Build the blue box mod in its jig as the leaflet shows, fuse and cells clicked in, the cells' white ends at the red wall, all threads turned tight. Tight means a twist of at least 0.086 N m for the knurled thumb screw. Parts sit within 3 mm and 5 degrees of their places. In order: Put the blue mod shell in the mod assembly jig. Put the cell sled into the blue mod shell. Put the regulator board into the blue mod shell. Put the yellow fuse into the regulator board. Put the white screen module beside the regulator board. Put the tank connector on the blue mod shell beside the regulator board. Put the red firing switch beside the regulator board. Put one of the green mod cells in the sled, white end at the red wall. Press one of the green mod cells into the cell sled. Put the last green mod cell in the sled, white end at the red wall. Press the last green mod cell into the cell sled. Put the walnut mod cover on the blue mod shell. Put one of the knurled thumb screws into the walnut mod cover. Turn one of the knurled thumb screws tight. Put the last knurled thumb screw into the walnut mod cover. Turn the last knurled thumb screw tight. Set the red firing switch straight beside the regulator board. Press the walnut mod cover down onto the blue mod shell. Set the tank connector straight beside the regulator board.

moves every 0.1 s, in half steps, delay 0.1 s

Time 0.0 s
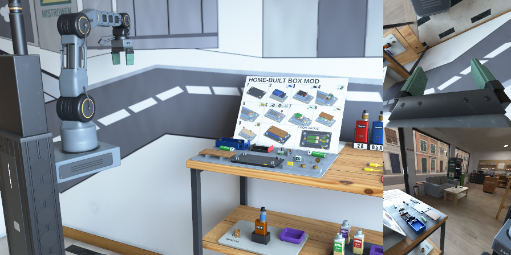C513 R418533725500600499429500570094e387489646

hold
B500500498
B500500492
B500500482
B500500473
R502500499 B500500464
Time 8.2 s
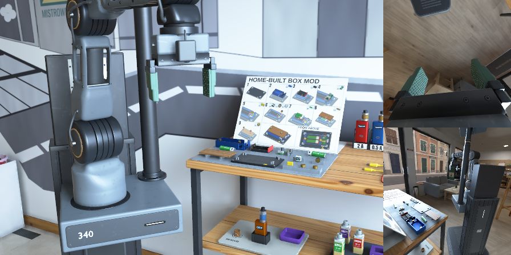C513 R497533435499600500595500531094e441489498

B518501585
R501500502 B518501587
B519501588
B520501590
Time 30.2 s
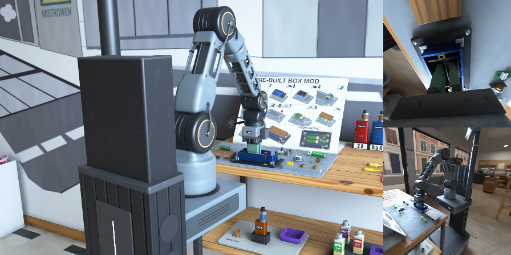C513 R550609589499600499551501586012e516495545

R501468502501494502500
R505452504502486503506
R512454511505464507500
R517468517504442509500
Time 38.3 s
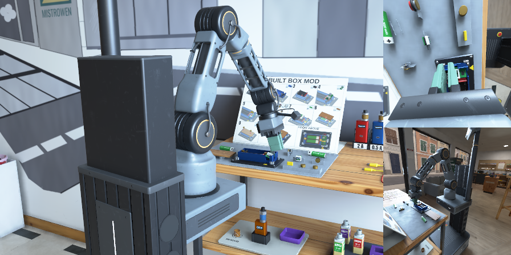C513 R569601583525596485449499414008e518495543

R495502503485500474500
R495502503486500476500
R495502503487500475500
R497504502490500478500
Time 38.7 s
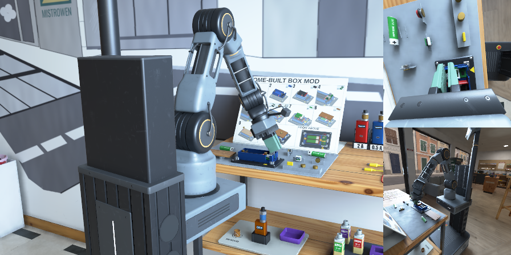C513 R568602583542587475449499414008e516496547

R498504501493500486500
R500504500497500495506
hold
hold
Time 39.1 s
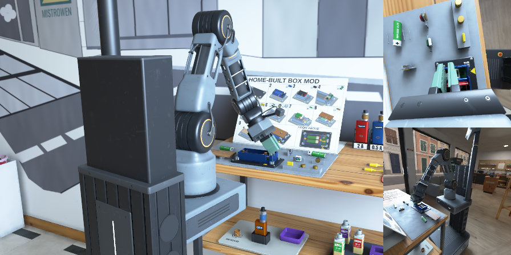C513 R568603584549582471450500414008e515497550

hold
hold
hold
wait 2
R500494500
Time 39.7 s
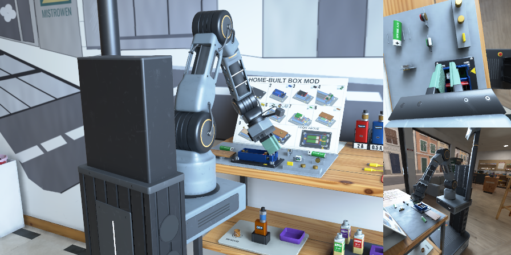C513 R568603584549582471450500414014e515497550

R502486496
R507468485
R517454471500502500508
R526460453
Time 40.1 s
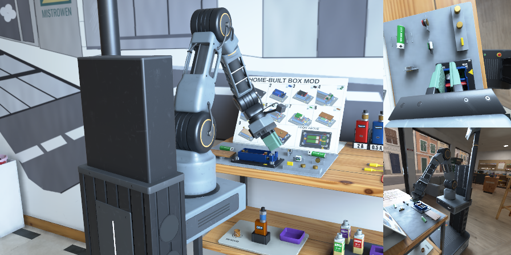C513 R569598582549582471450500414014e514496548

R534474437
R539488434
R536500439499500498500
R527514455
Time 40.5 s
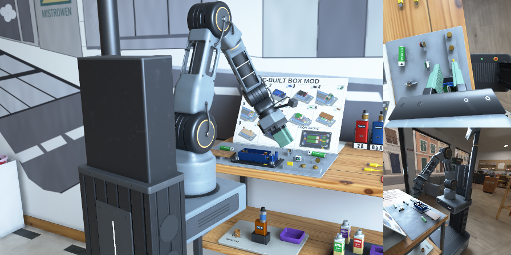C513 R576593569549582471449500414022e513493539

R515526473
R506532488
R503532498
R501524502
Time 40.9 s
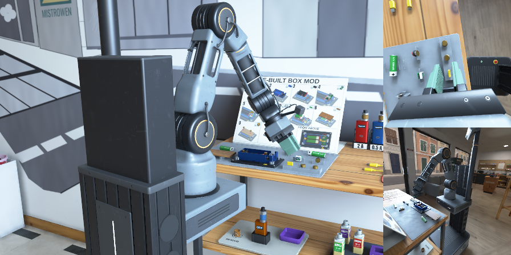C513 R579599564549582471449500414022e516493538

R500516500
R499508498
R500504500
hold
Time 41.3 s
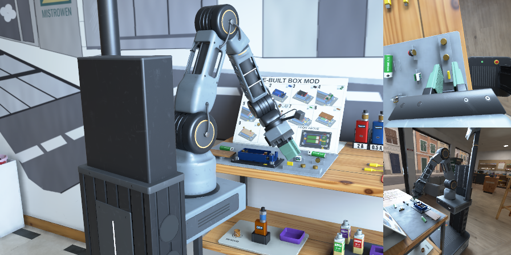C513 R579602564549582471449500414022e518494541

hold
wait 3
R498510501
R498518501
R498518501
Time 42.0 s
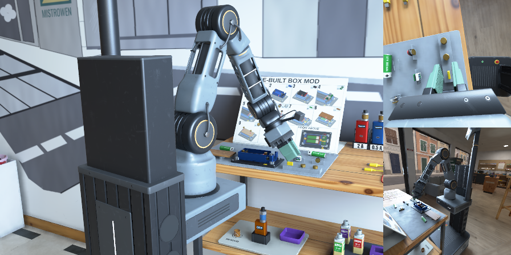C513 R579603564549582471449500414022e518495541

R499514498
R500508500
hold
R500500500
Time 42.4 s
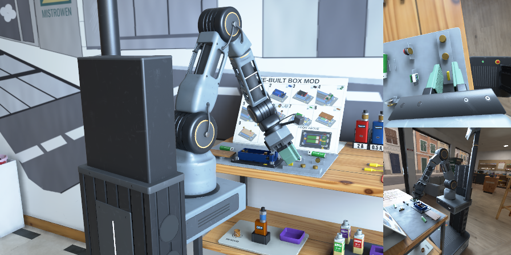C513 R579606564549582471449500414022e520496543

R499500498500500500478
R500500500
hold
hold
hold
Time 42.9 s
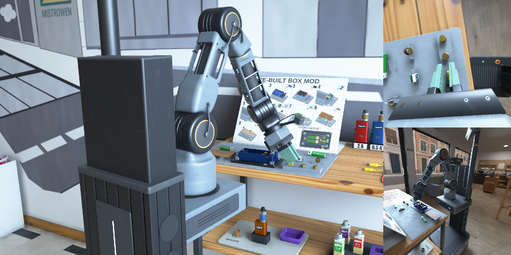C513 R579606564549582471449500414007e520496543

hold
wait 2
R500494500
R500484500
R500464500
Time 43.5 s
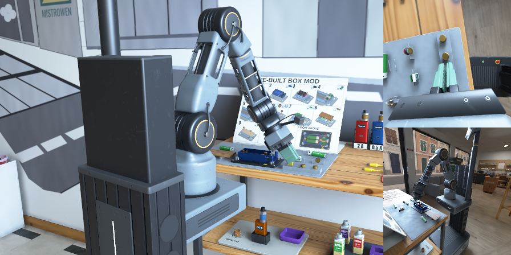C513 R579605564549582471449500414004e520496543

R497450502
R484452519
R469462536
R453480555498500501500
